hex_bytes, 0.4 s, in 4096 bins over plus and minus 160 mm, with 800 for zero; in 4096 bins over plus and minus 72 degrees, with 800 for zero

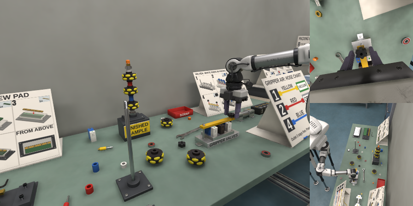R 345 285 742, 0 100 1, 48 0 -88, 45. Base. Camera 1238, -1 28 96, 100 5 0

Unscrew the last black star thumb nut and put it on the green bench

7FC7FD802800800800F53800800800
